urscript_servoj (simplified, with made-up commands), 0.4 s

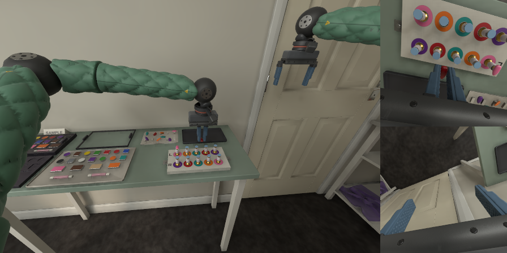R joints 129 50 -113 89 -66 99 -145, 801 -383 297, 0 0 -100, 0 100 0, 110. L joints 111 29 -102 112 -75 81 -91, 665 -12 86, 1 0 -100, -16 99 0, 13. Torso joints 449. Camera 153 3 434, 87 6 -49, 7 -100 0
right: servoj([2.2523, 0.8765, -1.9701, 1.5456, -1.1597, 1.7200, -2.5276])
right: rq_move(0)
left: servoj([1.9334, 0.5022, -1.7889, 1.9560, -1.3054, 1.4192, -1.5834])
left: rq_move(225)
set_torso([0.449])

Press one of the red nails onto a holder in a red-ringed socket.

right: servoj([2.2520, 0.8749, -1.9702, 1.5453, -1.1597, 1.7197, -2.5264])
left: servoj([1.9243, 0.4721, -1.7876, 1.9740, -1.3110, 1.3994, -1.5367])
left: rq_move(235)
